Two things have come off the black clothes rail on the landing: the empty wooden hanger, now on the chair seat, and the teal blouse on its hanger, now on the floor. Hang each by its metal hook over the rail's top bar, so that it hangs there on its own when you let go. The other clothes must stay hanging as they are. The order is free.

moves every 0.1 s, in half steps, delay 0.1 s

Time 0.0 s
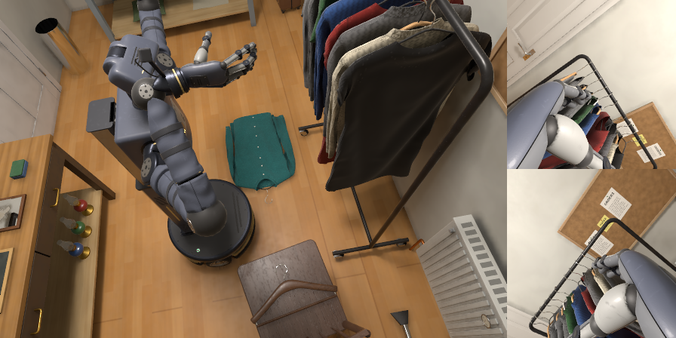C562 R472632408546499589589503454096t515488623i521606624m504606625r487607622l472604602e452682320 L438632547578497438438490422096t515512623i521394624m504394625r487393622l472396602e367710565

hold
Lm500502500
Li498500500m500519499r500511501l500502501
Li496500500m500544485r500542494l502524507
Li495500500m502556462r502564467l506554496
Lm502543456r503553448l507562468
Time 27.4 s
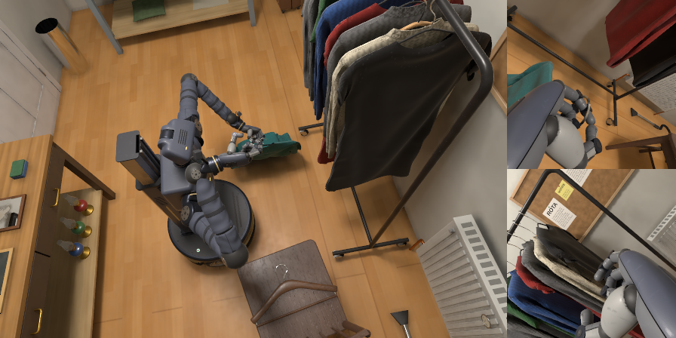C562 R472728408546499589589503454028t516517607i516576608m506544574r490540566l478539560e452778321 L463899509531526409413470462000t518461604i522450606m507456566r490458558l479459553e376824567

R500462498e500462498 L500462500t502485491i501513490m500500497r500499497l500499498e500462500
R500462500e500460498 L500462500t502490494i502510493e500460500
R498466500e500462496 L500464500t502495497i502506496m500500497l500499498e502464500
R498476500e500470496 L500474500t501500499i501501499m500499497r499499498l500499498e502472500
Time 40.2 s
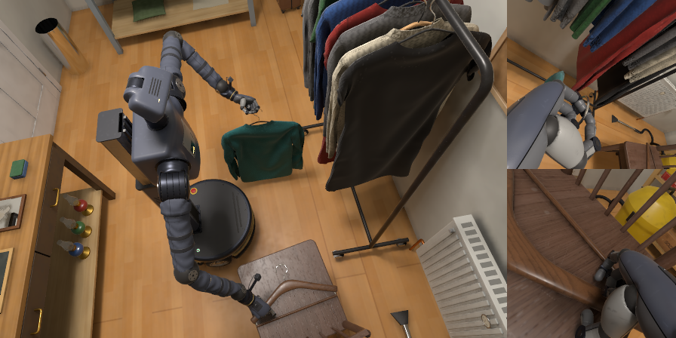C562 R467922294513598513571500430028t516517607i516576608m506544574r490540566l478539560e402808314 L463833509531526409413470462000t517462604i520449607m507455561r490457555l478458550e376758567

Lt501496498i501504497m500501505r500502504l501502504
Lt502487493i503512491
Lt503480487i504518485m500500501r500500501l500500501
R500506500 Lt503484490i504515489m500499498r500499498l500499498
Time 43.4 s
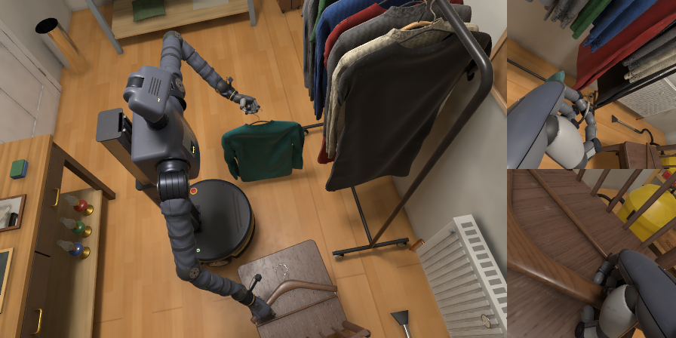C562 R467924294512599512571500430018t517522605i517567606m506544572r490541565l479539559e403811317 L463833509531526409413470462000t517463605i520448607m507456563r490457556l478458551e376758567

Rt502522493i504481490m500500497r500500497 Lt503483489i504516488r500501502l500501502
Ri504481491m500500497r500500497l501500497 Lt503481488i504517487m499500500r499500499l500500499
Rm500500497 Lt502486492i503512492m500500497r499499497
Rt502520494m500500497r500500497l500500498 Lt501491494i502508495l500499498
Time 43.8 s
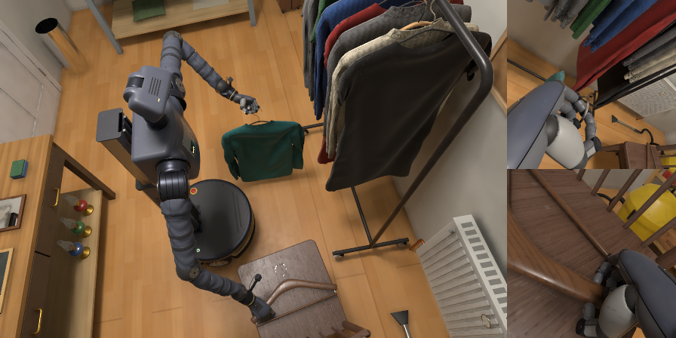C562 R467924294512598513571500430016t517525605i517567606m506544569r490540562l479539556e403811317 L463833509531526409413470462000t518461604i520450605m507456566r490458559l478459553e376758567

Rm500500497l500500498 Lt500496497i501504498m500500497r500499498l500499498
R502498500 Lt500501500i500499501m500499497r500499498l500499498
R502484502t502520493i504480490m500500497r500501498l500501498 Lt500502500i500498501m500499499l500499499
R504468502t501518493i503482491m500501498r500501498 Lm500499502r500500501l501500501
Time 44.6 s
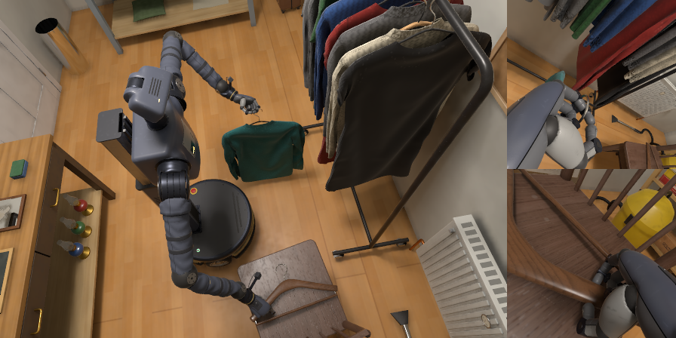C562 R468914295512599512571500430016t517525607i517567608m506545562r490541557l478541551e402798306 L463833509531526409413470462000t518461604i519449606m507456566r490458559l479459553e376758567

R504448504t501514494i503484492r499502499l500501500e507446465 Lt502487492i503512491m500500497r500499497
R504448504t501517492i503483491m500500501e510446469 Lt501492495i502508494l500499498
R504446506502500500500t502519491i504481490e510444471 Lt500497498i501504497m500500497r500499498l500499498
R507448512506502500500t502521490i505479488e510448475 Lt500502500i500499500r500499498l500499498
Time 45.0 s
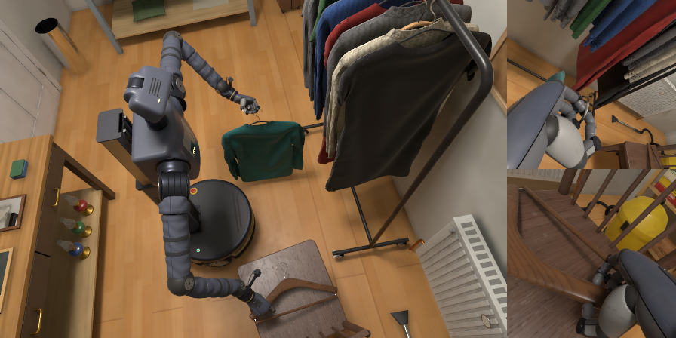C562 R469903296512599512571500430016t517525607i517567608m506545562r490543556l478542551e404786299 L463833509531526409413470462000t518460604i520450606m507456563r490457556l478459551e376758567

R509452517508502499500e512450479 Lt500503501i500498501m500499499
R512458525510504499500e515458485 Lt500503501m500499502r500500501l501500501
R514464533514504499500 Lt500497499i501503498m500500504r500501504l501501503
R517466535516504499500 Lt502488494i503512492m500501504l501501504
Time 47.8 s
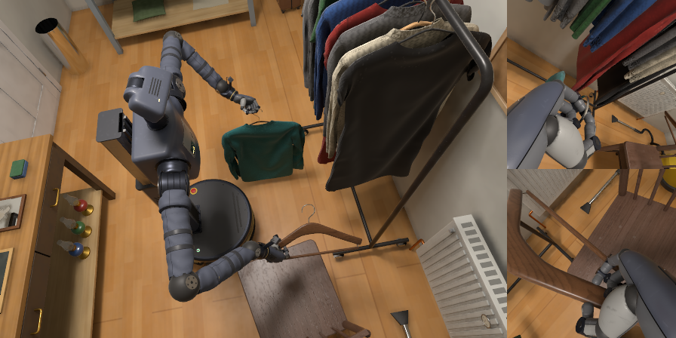C562 R492850352525563573552555435016t518525607i517567608m506545563r490543556l478542551e417758293 L463833509531526409413470462000t518459604i520450606m507456565r490457558l478459552e376758567

R517468537516504499500 Lt501499499i501502499m500500497r500499498l500499498
R517468537516504499500 Lt500503501i500498501r500499498
R517468537516506499500 Lt500504501m500499500r499500500l501500500
R515468539516506499500 Lt500503501m500500503r500501502l501501502
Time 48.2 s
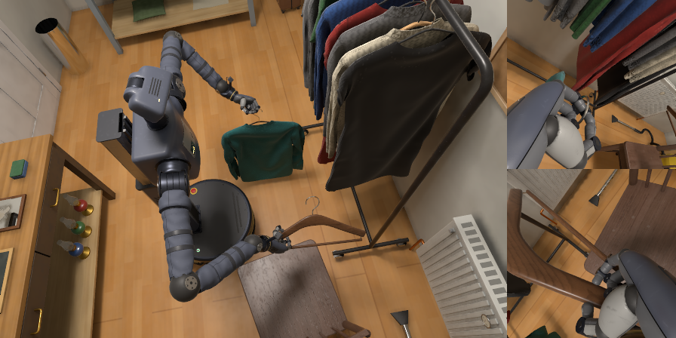C562 R496843360528554579550563440016t518525607i517567608m506545563r490543556l478542551e417760293 L463833509531526409413470462000t518461604i520448607m507456561r490456555l478458550e376758567

R515468537516504497500 Lt500496498i501505497m500500505r500502504l501502504
R515472535516504497500 Lt502487493i503513492
R514472533514506499500 Lt503480488i504519486m500500501r500500501l500500501
R514474531512504499500 Lt503485490i504514489m500500497r500499498l500499498
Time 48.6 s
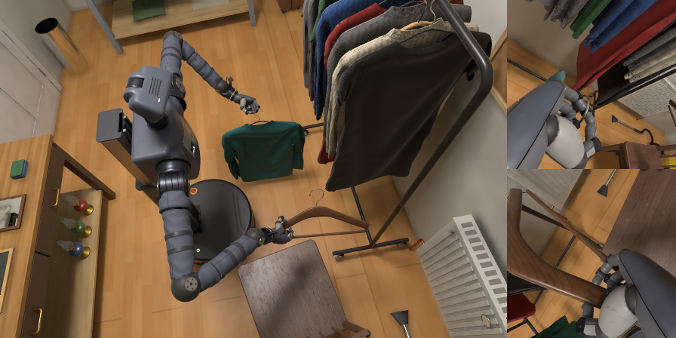C562 R499836369532544584548569445016t518525607i517567608m506545563r490543556l478542551e417765294 L463833509531526409413470462000t517460604i520450606m507456566r490458559l479460554e376758567

R512476529512504497500 Lt502489494i503510493
R510478525512504497500 Lt501494497i502506496r500499498l500499498
R510480523510504499500 Lt501499499i501502499m500499497r500499498l500499498
R510482521508502499500 Lt500503501i500498501r500499498
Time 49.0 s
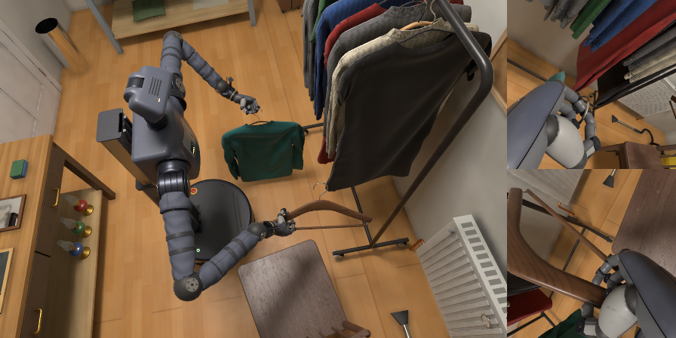C562 R501831374534538586546573450016t518525607i517567608m506545563r490543556l478542551e417769295 L463833509531526409413470462000t517460604i520450606m507456563r490457557l478459551e376758567

R507484520508502497500 Lm500500501r500500499l501500500
R505488514506502498500 Lm500501504r500501502l501501502
Lt501496498i501504497m500501505r500502504l501501504
Rt499520490 Lt502488493i503512491m500500504
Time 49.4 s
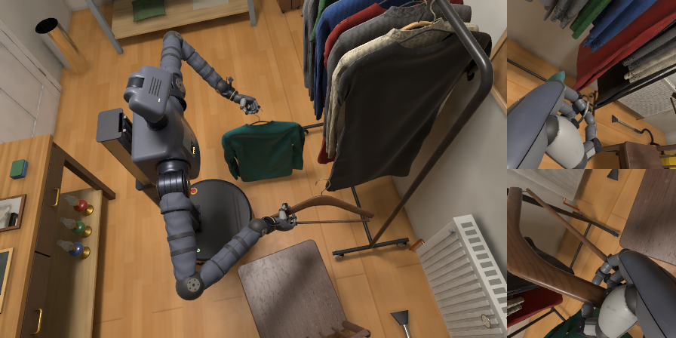C562 R503827379536533587546576453016t518525607i517567608m506545563r490543556l478542551e418773296 L463833509531526409413470462000t517463605i519448607m507456564r490457557l478459551e376758567

R500500498500500500500 Lt503481487i504518485m500500501r500500501l500500501
Lt502485490i503515489m500499497r500499498l500499498
R500500500 Lt502489494i503511493m500500497
R498498500 L500496500t501494497i502507496m500500497r500499497
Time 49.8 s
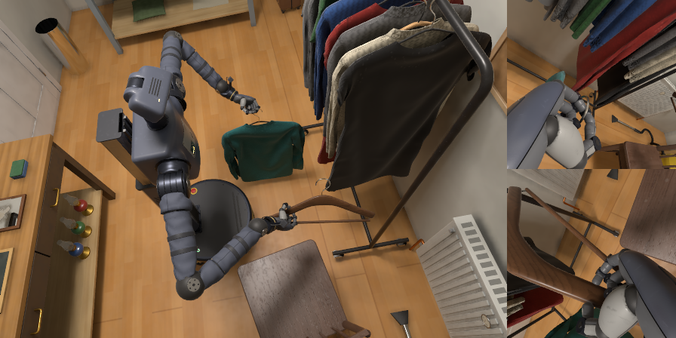C562 R503827378536533587545576453016t518525607i517567608m506545563r490543556l478542551e418773296 L463833509531526409413470462000t518460604i520450606m507455564r490458558l478459552e376758567

R498490500e502486500 L500490500t500499499i501502499m500499497l500499498e500490500
R500482500e502478500 L500482500t500503501i500498501m500499497r499499498e500482500
R500474500e502474500 L498474500t500503501m500500501r499500500l500501500e500474500
R500466500e500468500 L498466500m500501504r500501502l501501502e500466500
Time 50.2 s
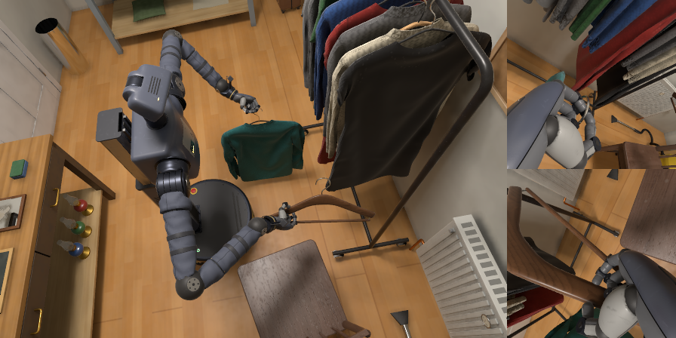C562 R503825378536533587545576453016t518525607i517567608m506545563r490543556l478542551e418769296 L463830509531526409413470462000t517461604i520448607m507454561r490457555l478457550e376755567

R500458498e500458500 L500456500t501496498i501505497m500501506r500501504l501502503e500458500
R500452498e500454500 L500452500t502487493i503513491r500501503l501501503e498454500
R500448500e500452498 L500450500t503481487i504518485m500500501r500500501l500500501e498452500
R500450500e500454500 L498452500t503484490i504515489m500500497r500499498l500499498e498452500
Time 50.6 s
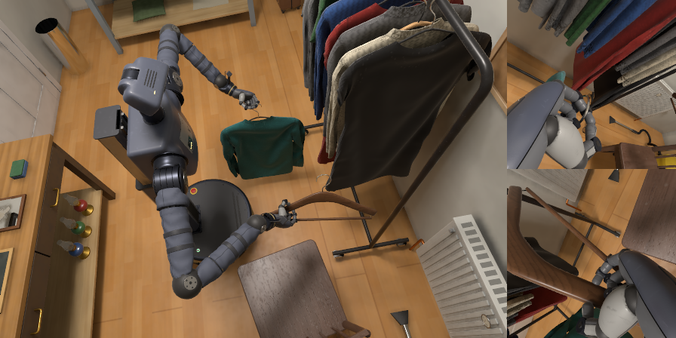C562 R503815378536533587545576453016t518525607i517567608m506545563r490543556l478542551e418759295 L463821509531526409413470462000t518460604i520450606m507456566r490458559l479459553e376745567

R500454500e500456500 L500452500t502489493i503511492e500454500
R500456500e500458500 L498456500t501494496i502507495r500499497e500456500
R500456500e500458500 L500456500t500498499i501503498m500500497l500499498e500458500
R500456500e500458500 L500458500t500503501i500498501r500499498e500458500
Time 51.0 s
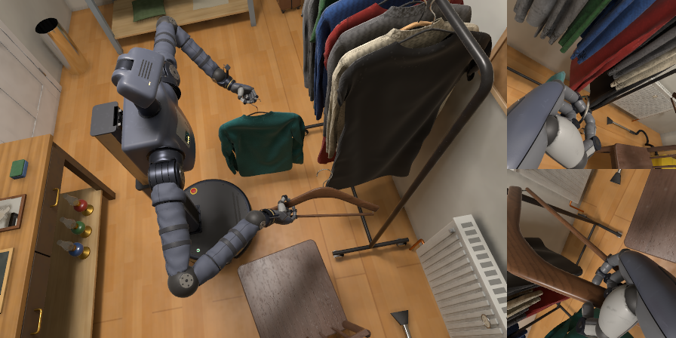C562 R503805378536533587545576453016t518525607i517567608m506545563r490543556l478542551e418749295 L463811509531526409413470462000t518460604i520450606m507456563r490457556l478458551e376735567

R498460500e500460500 L500460500t500503501m500499500r499500500l501500500e500460500
R498462500e500462500 L500460500m499500503r500501502l501501502e500462500
R500462500e500464500 L498462500t501496498i502505497m499500505r500502504l501502504e500462500
R500460500e500462500 L498460500t502487493i503513491r500501503e500462500
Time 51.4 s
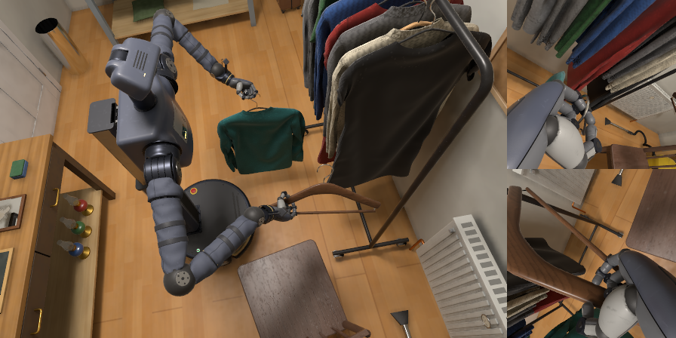C562 R503796378536533587545576453016t518525607i517567608m506545563r490543556l478542551e418740295 L463802509531526409413470462000t517463605i519447607m506455563r490458557l478458551e376727567

R500464500e500466500 L500464500t503480487i504518485m500500501r500500501l500500501e500464500
R500466500e500466500 L500466500t502484490i502514489m500500497r500499497l500499498e500466500
R500466500e500466500 L500466500t502489494i503510493r500499497e500466500
R500464498e498464500 L498464500t502494497i502506496l500499498e500464500
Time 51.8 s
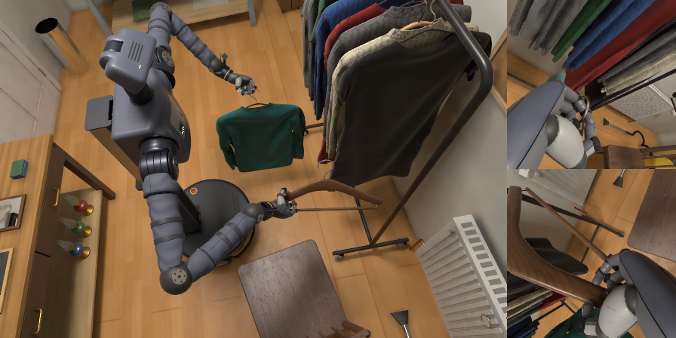C562 R503789379536533587545576453016t518525607i517567608m506545563r490543556l478542551e418733295 L463794509531526409413470462000t517460604i520450606m506455564r490458557l478459552e376719567

R500462498e498464500 L500462500t501499499i501502499m500499497r500499498l500499498e500462500
R500462500e500464500 L500462500t500503501i500498501r500499498e500462500
R498464500e500464500 L500462500t500503501m500500501r500499500l501500500e500464500
R500464500e500464500 L498462500m500501504r500501502l501501502e498464500
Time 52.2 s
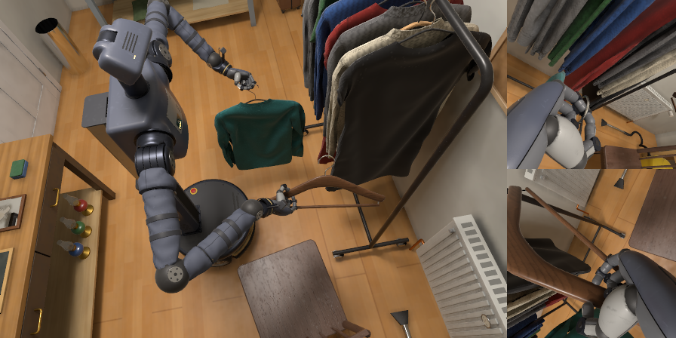C562 R503781378536533587545576453016t518525607i517567608m506545563r490543556l478542551e418725295 L463786509531526409413470462000t517461604i520448607m506455561r490457555l478458550e376711567

R500464500e500464500 L498464500i500501500m500501505r500502504l501502503e498464500
R500464500e498466500 L498464500t502492496i502509495m500501504r500502504l500501504e500464500
R500462500e498464500 L500462500t503484491i504515489m500500502r500501502l500501502e502462500
R500460500e500460500 L500458500t503481488i504517486m500500499r500499499l500499500e500460500
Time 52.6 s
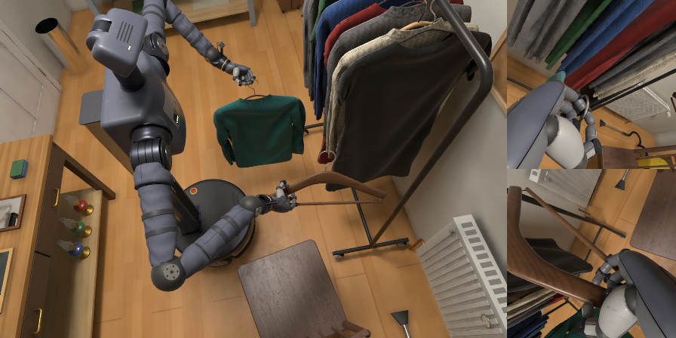C562 R503773378536533587545576453016t518525607i517567608m506545563r490543556l478542551e418717295 L463778509531526409413470462000t518461604i519450606m506456566r490459559l478459554e376703567

R500460500e500460500 L500460500t502485491i503513490m500500497r500499497l500499498e500462500
R498458500e498460500 L498460500t502490494i503510493m500500497e500460500
R498456498e498458500 L500456500t501495497i501505496m500500497r499499498l500499498e500458500
R500458500e500460500 L500458500t501500499i501501499m500499497r499499498l500499498e500458500
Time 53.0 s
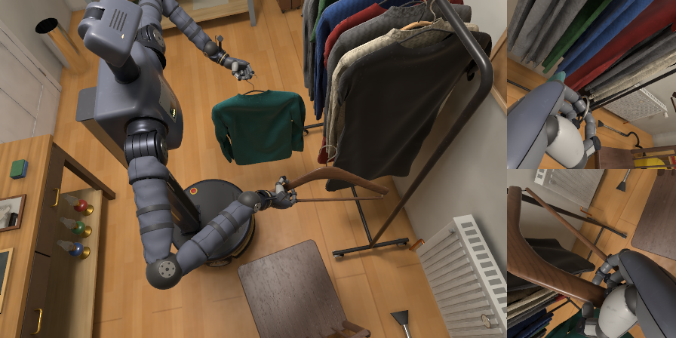C562 R503764379536533587545576453016t518525607i517567608m506545563r490543556l478542551e418708295 L463769509531526409413470462000t518460604i519450606m506456564r490458557l478458552e376694567

R500462500e500462500 L500462500t500503501i500498501r500499498e502462500
R500468500e498468502 L500468500m500499501r500500501l501501500e502466500
R500476500e498474502 L500474500m500500504r500501502l501501502e502472500
R500486500e498484500 L498484500t501493496i501507495m500501505r500501504l501502503
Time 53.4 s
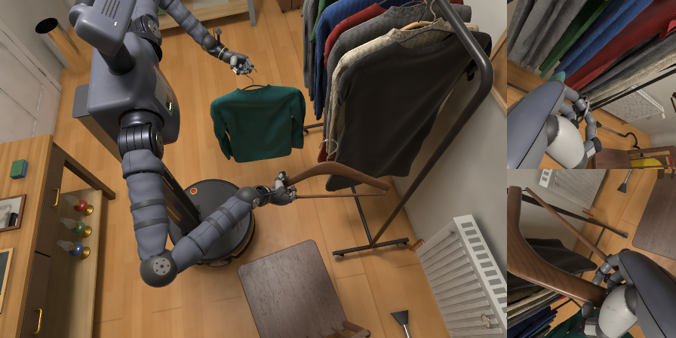C562 R503756379536533587545576453016t518525607i517567608m506545563r490543556l478542551e418701296 L463762509531526409413470462000t518462605i519448607m506455562r490457556l478458551e376687567

R500492498 Lt502484491i503515489r500501502
Lt503481488i504518486m500500501r500499500l501500500
Rt498520490 Lt502486491i503513490m500500497r500499497l500499498
Lt501491495i502510494
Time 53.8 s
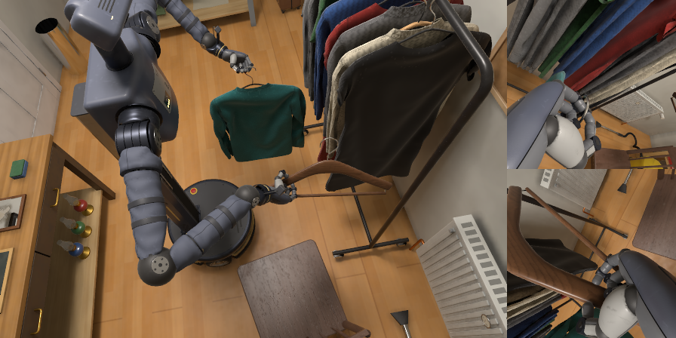C562 R503755378536533587545576453016t518525607i517567608m506545563r490543556l478542551e418700296 L463761509531526409413470462000t518459604i520449606m506456566r490458558l479459553e376686567

Lt501496497i502505496m500500497l500499498
R500496502 Lt500501500i500501500m500499497r500499498l500499498
R509488509 Lt500504501i499498501m500499498
R519476519 Lm500500501r500500501l500500501
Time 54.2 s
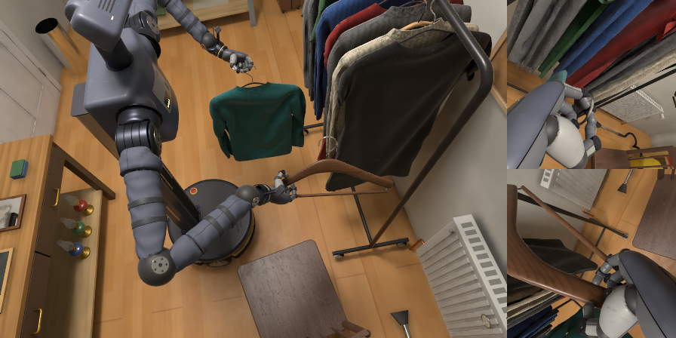C562 R503755379536533587545576453016t516526607i517567608m506545563r490543556l478542551e419701296 L463761509531526409413470462000t518460604i522449606m506455562r490457555l478458550e376686567

R530466526 Lm500501504r500501503l501501503
R534460532 Lt500493497i501507496m500501506r500502504l501502504
R537458533 Lt502485491i503515489m500500504
R537456535 Lt503480487i504518485m500499500r499500500l501500500
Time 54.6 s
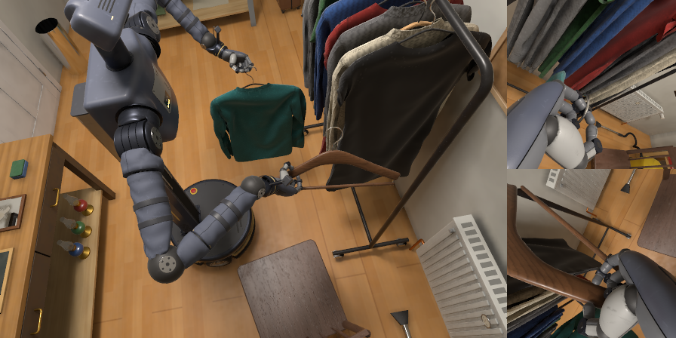C562 R510747385536533587545576453016t516526607i517567608m506545563r490543556l478542551e424709301 L463761509531526409413470462000t518461604i520449606m506456566r490458558l479459553e376686567

R537454535 Lt502486491i503513490m500500497r500499497l500499498
R539454535 Lt501491495i502509494m500500497
R539454535 Lt501495498i501505497m500500497l500499498
R539454535 Lt501500500i501501500m500499497r500499498l500499498
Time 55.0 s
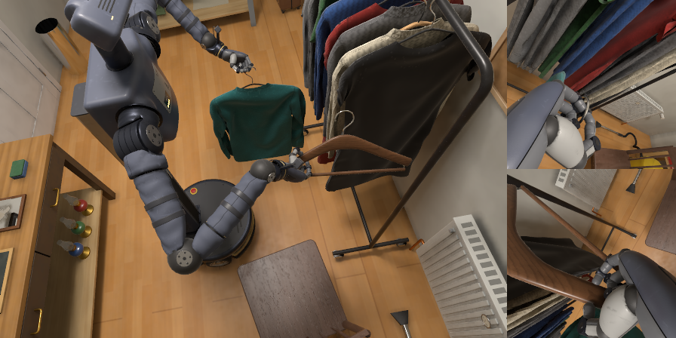C562 R518738393536533587545576453016t516526607i517567608m506545563r490543556l478542551e435717308 L463761509531526409413470462000t517460604i520450606m506456564r490457556l478459551e376686567

R539456533502502500500 Lt500503501i500498501
R539456533504502500500 Lt500503501m500500501r499500501l500500501
R539456533504502500500 Lm500501504r500501503l501501503
R537454533504502500500 Lt501494497i502507496m500501505r500502504l501502504
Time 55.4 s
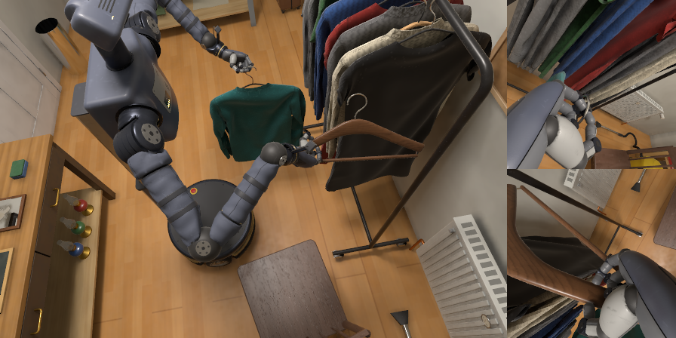C562 R527728400536532588544577454016t516526607i517567608m506545563r490543556l478542551e446720317 L463761509531526409413470462000t517462605i519447607m506455562r490457556l478458551e376686567

R537454533506502502500 Lt502485491i503515489
R539454533508502501500 Lt503481487i503518485m500499500r499500500l501500500
R539456533508504501500 Lt502486491i500512491m500500497r500499497l500499498
R539456533508504501500e545484539 Lt503491495i502509494m500500497
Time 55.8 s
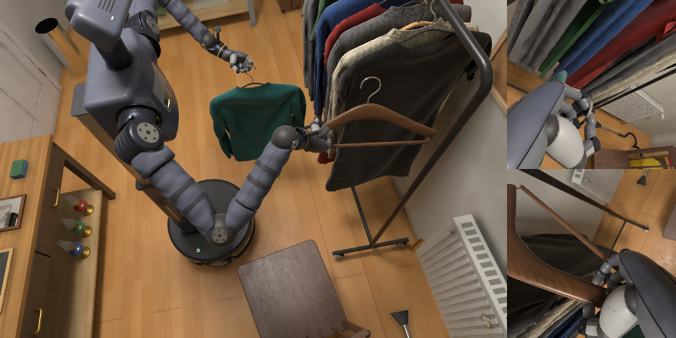C562 R536718408537528588542580457016t516526607i517567608m506545563r490543556l478542551e457719327 L463761509531526409413470462000t516460604i520450606m506455566r490458559l479459553e376686567

R538456531508504501500 Lt502495497i501505497m500500497l500499498
R538454531508504501500 Lt502500500i501500500m500499497r500499498l500499498
R536456531508504503500 Lt501503501i500498501m500499498
R536458531508504503500 Lt501503501m500500501r500500501l500500501
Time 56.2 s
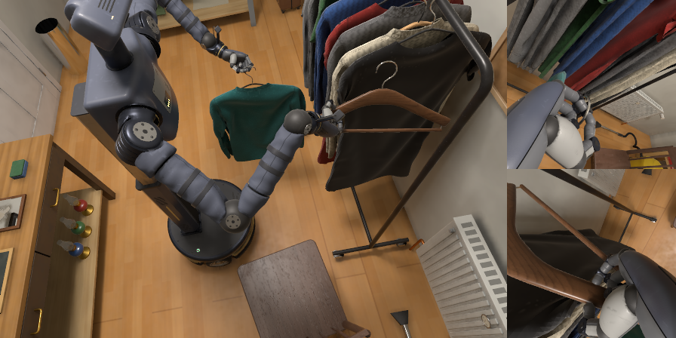C562 R543710414539524589539583460016t516526607i517567608m506545563r490543556l478542551e464716334 L463761509531526409413470462000t517460604i521450606m506455562r490458556l478458551e376686567

R534462528508502501500 Lm500501504r500501503l501501503
R530466526506502500500 Lt501494497i501507496m500501505r500501504l501502504
R524468522504502500500 Lt502485491i503514490l501501502
R521472518504502502500t501520490 Lt503481487i504518485m500500501r499500500l500500499
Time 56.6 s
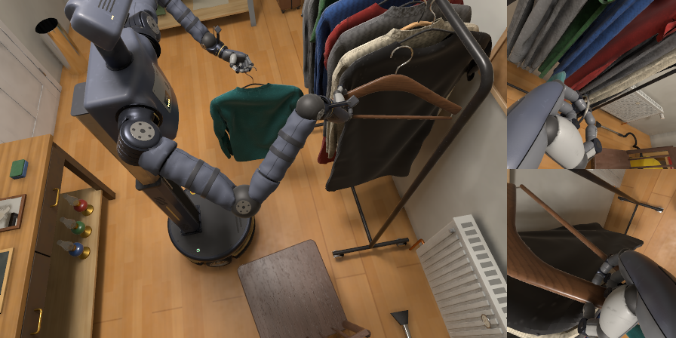C562 R552701422540520589536586465016t516526607i517567608m506545563r490543556l478542551e472711344 L463761509531526409413470462000t518461604i520450606m506456565r490458559l479459553e376686567

R519476515506502502500 Lt502486491i503513490m500500497r499499497
R517478513504502500500 Lt502491494i503509493l500499498
R511486507502502498500 Lt501495498i502505497l500499498
Lt501500500i501500500m500499497r500499498l500499498
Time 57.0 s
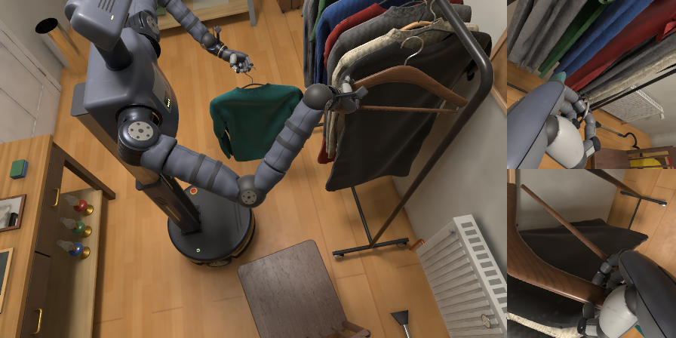C562 R556696425541518590534588467016t516526607i517567608m506545563r490543556l478542551e475709349 L463761509531526409413470462000t517460604i520450606m507456563r489457557l478459552e376686567

Lt500503501i500498501m500499498r500499498
R498498498 Li497497501m500499501r500500501l501500501
Lm500501504r500501503l501501503
R498498500500500500500 Lt501494497i501507496m500501505r500502504l501502504
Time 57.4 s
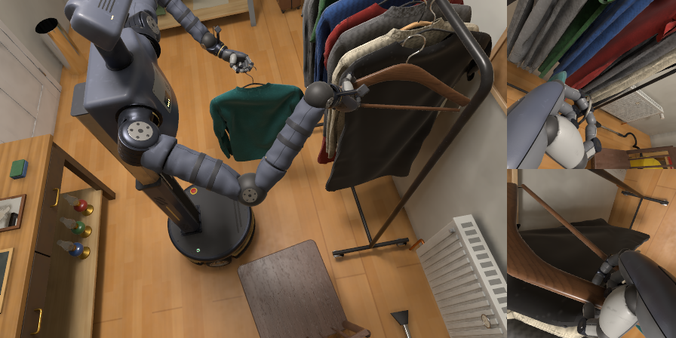C562 R556696425541517589535588467016t516526607i517567608m506545563r490543556l478542551e475709349 L463761509531526409413470462000t517462605i520448607m507455562r490457555l478458550e376686567

Lt502485491i503515489r500501502
Lt503481488i503518486m500499500r500500499l501500500
Lt503484490i501513490m500500497r500499497l500499498
Lt503489494i502510493m500500497
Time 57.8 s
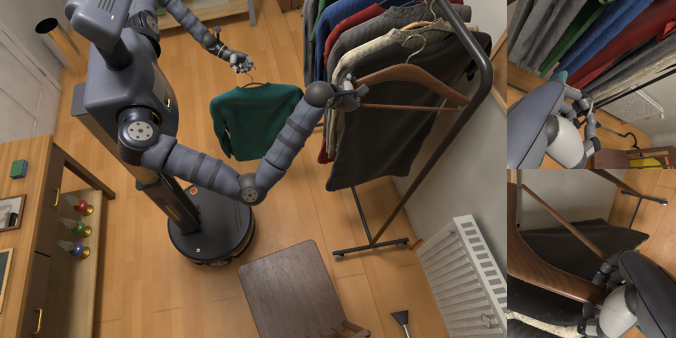C562 R556696425541518589534588467016t516526607i517567608m506545563r490543556l478542551e475709349 L463761509531526409413470462000t516460604i520451606m506455566r490458558l479459553e376686567

Lt502493496i502506495m500500497r500499497l500499498
Lt502498499i501502499m500499497l500499498
Re499512512 Lt501503501i500498501r500499498
Re500522524 Lm500500501r500499500l500500501
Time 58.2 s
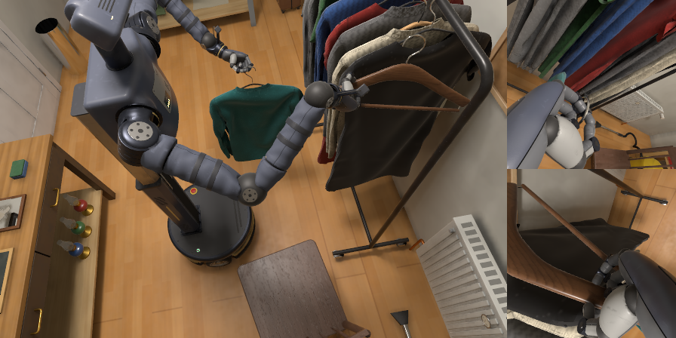C562 R556696425541518589534588467016t516526607i517567608m506545563r490543556l478542551e475710350 L463761509531526409413470462000t516460604i520450606m507455562r490457555l478458550e376686567

R504500500e500520526 Lm500501504r500501503l501501502
R518498499 Lt501496498i501505497m500501505r500501504l501502504
R532496500502500500500 Lt502487492i503513491
R542496497502498500500 Lt503480487i504518485m500500501r500500501l500500501
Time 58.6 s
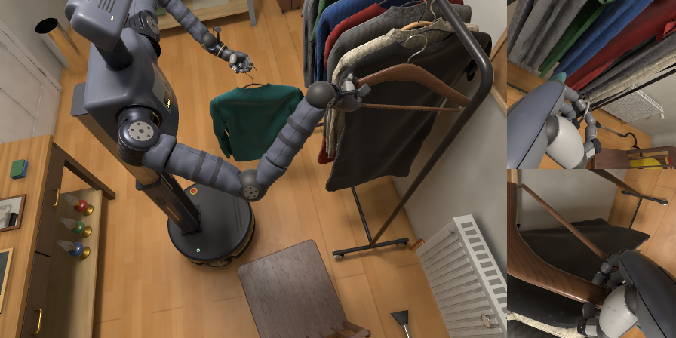C562 R559695425541517590534588467016t516526607i517567608m506545563r490543556l478542551e476711355 L463761509531526409413470462000t517461604i520450606m507456565r490458558l479459553e376686567

R548498496500498502500 Lt503485490i504514489m500500497r500499497l500499498
R552496498500498502500 Lt502489494i503510493r500499497
R554496500502498502500 Lt502494497i502506496l500499498
R556494498 Lt501499499i501501499m500499497r500499498l500499498
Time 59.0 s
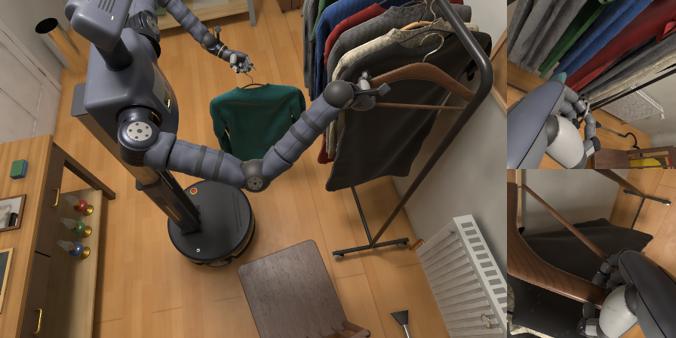C562 R570695425539517591533589469016t516526607i517567608m506545563r490543556l478542551e480704361 L463761509531526409413470462000t517460604i520450606m507456563r490457556l478459552e376686567

R556494498502500500500 Lt500503501i500498501r499499498
R556494496502500502500 Lm500499501r499500500l501500500
R554490496 Li500499500m500501504r500501503l501501502
R546474497500500500500 Lt501496498i501505497m500501505r500502504l501502504
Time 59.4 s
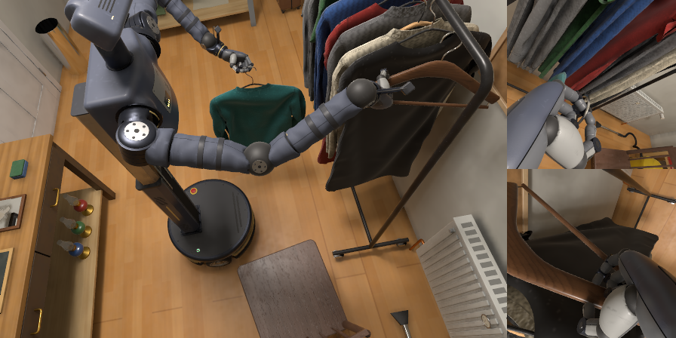C562 R582694425537517591531590471016t516526607i517567608m506545563r490543556l478542551e484691370 L463761509531526409413470462000t517462605i519448607m507455562r490457555l478458550e376686567

R532458500 Lt502487493i503513491
R520446501 Lt503480487i504518486m500500501r500500501l500500501
R510442499 Lt503485490i504514489m500500497r500499497l500499498
R502440498 Lt502490494i503510493r500499497
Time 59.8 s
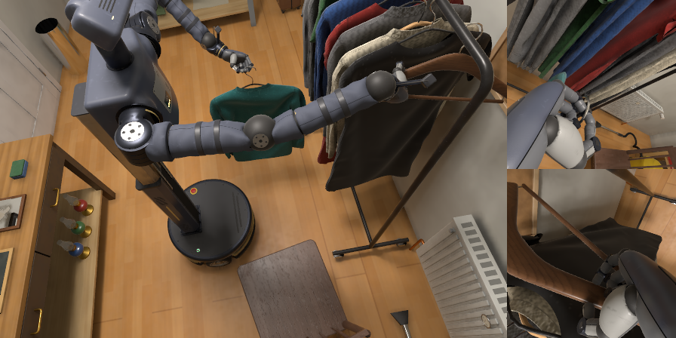C562 R589687425537516592531591471016t516525607i517567608m506545563r490543556l478542551e485677377 L463761509531526409413470462000t517460604i520450606m507456566r490458559l478460554e376686567

R494446498 Lt502495497i502506496l500499498
R486448499 Lt501500499i501502499m500499497r500499498l500499498
R478458498 Lt500503501i500498501r500499498l500499498
R468476498 Lt500503501m500499501r500500501l501500500
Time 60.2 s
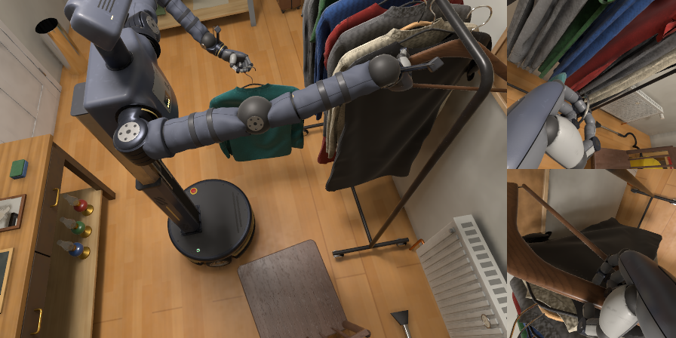C562 R587674425537517591531590471016t516525607i517567608m506545563r490543556l478542551e484669377 L463761509531526409413470462000t517461604i520450606m507455562r490457555l478458551e376686567

R460496499 Lm500501504r500501503l501501502
R460510499e501566458 Lt501496498i501504497m500501505r500502504l501502504
R466520501e499552464 Lt502487493i503512491m500501504r500501503
R478526502 Lt503480488i504518486m500500501r500500501l500500501
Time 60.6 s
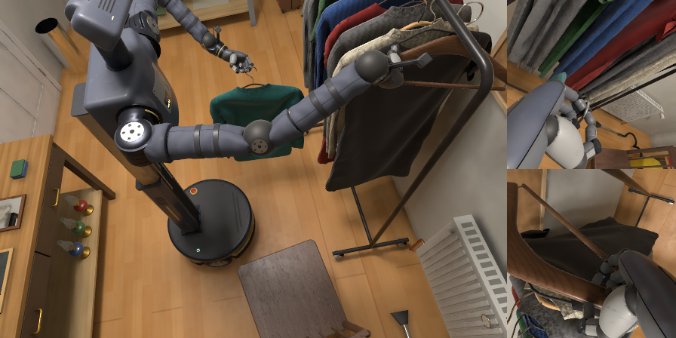C562 R579674425538517591531590470016t516525607i517567608m506545563r490543556l478542551e485683368 L463761509531526409413470462000t517461604i520449606m507456565r490458558l478459553e376686567

R486526501 Lt503485491i504514490m500500497r500499498l500499498
R492524499 Lt502490494i503511493m500500497
R496522498502498498500 Lt501494497i502507496m500500497r500499497
R500518500506494496500 Lt501499499i501502499m500499497r500499498l500499498
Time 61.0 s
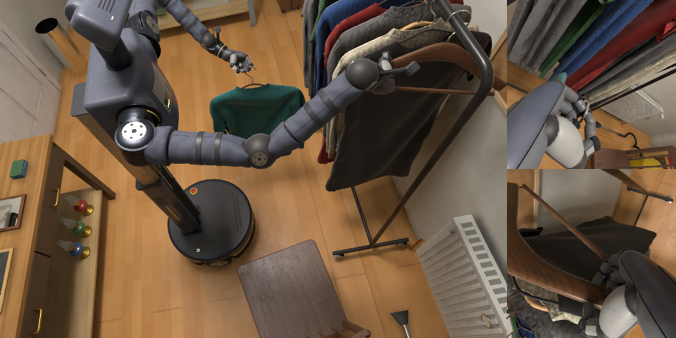C562 R576680425537517591531590471016t516525607i517567608m506545563r490543556l478542551e484689366 L463761509531526409413470462000t517460604i520450606m507456564r490457557l478459552e376686567

R504514500510490495500 Lt500504501i500498501r500499498
R508510497514488493500 Lm500499500r499500500l501500500
R510512497514488493500t502520490 Lm500500504r500501502l501501502
R510514497514486493500 Lt501496498i501505497m500501505r500502504l501501504
